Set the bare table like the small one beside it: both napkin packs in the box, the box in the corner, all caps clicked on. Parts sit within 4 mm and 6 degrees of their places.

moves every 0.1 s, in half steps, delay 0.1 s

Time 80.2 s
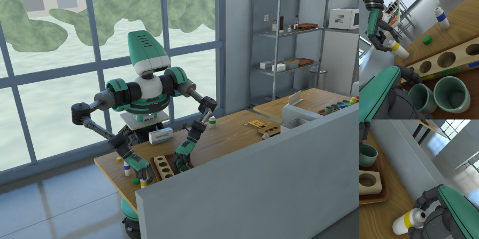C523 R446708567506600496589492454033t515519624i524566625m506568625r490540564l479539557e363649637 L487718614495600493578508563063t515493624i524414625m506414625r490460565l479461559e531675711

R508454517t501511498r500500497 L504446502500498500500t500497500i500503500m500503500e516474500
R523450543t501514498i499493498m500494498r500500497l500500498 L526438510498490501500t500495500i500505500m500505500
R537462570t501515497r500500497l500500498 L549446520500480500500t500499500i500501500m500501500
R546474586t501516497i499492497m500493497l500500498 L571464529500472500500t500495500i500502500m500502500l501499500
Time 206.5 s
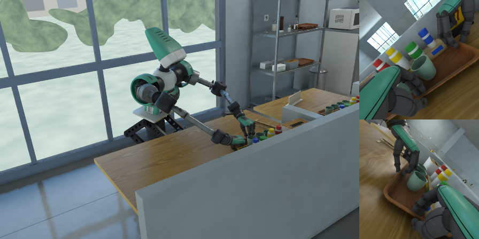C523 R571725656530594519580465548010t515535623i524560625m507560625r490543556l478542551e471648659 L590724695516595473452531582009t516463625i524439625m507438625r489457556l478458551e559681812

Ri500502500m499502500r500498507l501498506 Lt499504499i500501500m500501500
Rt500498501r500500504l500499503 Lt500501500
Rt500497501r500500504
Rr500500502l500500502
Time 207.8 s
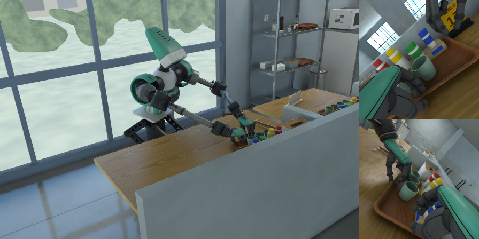C523 R571710656530594519580465548018t515530624i524563625m506563625r490540566l478539560e465643656 L590724695516595473452531582012t515465624i524439625m507438625r489457556l478458551e559681812

R498400501e482454499
R498400501500498500500e483460501
R500402500e488462504
R500404500e491460507
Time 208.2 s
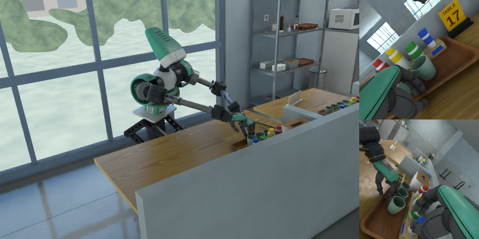C523 R571689656530594519580465549018t515530625i524563625m506563625r490540566l478539560e461634655 L590724695516595473452531582011t516465624i524439625m507438625r489457556l478458551e559681812

R501414502e495464509
R498434501 Lt500501500
R498458501
R500482500
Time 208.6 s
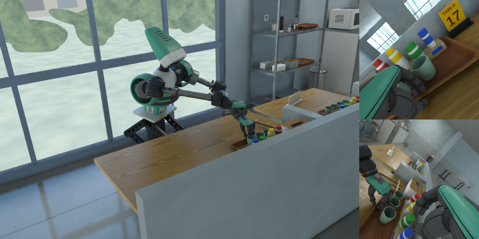C523 R571672656530594519580465549018t515530625i524563625m506563625r490540566l478539560e459627657 L590724695516595473452531582011t516465624i524439625m507438625r489457556l478458551e559681812

hold
hold
hold
R501498502
R508492504501500494500 Lt499502500
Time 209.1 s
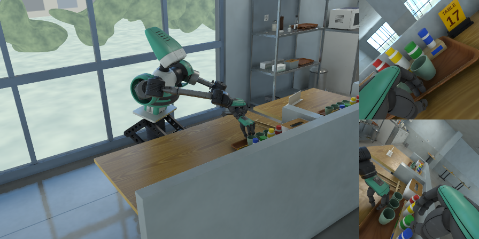C523 R571671656530594519580465549018t515530625i524563625m506563625r490540566l478539560e459626657 L590724695516595473452531582012t516465624i524439625m507438625r489457556l478458551e559681812

R523480510502502483500
R535466516506504472500
R546450517509506463500e497516492
R555436513510512454500e499514496
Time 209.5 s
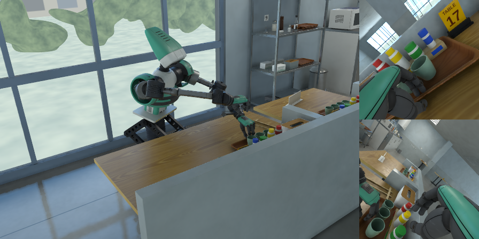C523 R577665658544587521575451546018t515530625i524563625m506563625r490540566l478539560e459628657 L590724695516595473452531582012t515466624i524439625m507438625r489457556l478458551e559681812

R558424503509520450500e495522494 L500500500t500501501
R551420488512530450500e491532489
R544418468513540455500e491534489
R531428448514548463500e491536489
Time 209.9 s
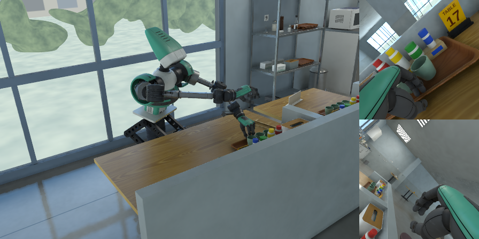C523 R590648657575564516559424529018t515530625i524563625m506563625r490540566l478539560e459632655 L590724695516595473452531582012t515466624i524439625m507438625r489457556l478458551e559681812

R515448435516552478500e489540489
R499474427516552495500e489542489
R483500432517546512500e484542490 Lt500501500
R467522442517538525500e480540490
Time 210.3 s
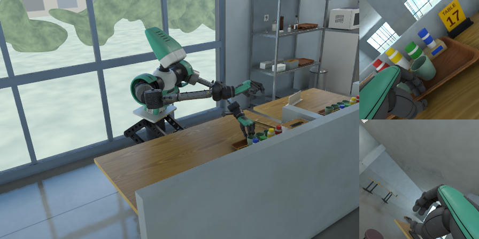C523 R593639642583555492555417498018t515530625i524563625m506563625r490540566l478539560e457639653 L590724695516595473452531582012t515466624i524439625m507438625r489457556l478458551e559681812

R452548451515526539500e478536492
R432562442513522549500e471524492
R413568431509518554500e465510491
R400568431507512555500e461500492
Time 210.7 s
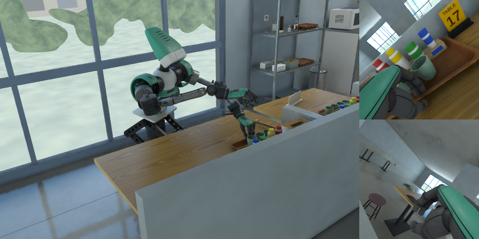C523 R579651629559579485576439477018t515530625i524563625m506563625r490540566l478539560e451647651 L590724695516595473452531582012t515466624i524439625m507438625r489457556l478458551e559681812

R398562448509504554500e465500494
R403548467510498548500e469500496
R410540482510492543500
R423528492510490533500
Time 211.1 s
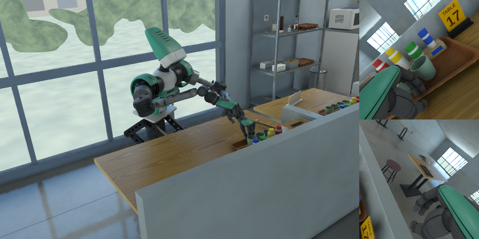C523 R556664620526596490592472473018t515530625i524563625m506563625r490540566l478539560e443647650 L590724695516595473452531582012t515466624i524439625m507438625r489457556l478458551e559681812

R439520497510490525500
R454514500508492519500
R473506501504496512500
R488502501
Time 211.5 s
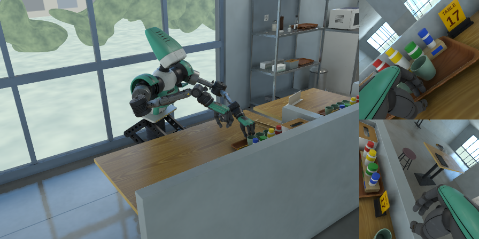C523 R543668619510599497597490478018t515530625i524563625m506563625r490540566l478539560e438647649 L590724695516595473452531582012t515466624i524439625m507438625r489457556l478458551e559681812

hold
Lt501501500
hold
Rt500499500i500501500m500501500
R500516500500502500500t500494500i500507500m500506500 L500482500
R500538500500506500500t500488500i500512500m500512500 L500458500
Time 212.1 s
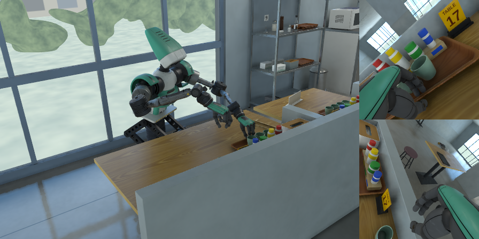C523 R543669620509600497597491478019t515530625i524563625m506564625r490540566l478539560e438647649 L590724695516595474452531582012t516466624i524439625m507438625r489457556l478458551e559681812

R500564500500510500500t500484500i500516500m500516500 L501432507t499508500i500494500m500494500r500500503l501502503
R499584498500514500500t500482500i500517500m500517500 L501414517t499514500i500488500m500488500r500501504l501503505
R497594500501516502500t500485500i500515500m500515500 L503408533t499518500i500483500m500483500r500502507l501502506e517456532
R498596501501518502500 L503412546t500519500i500482500m500482500r500501504
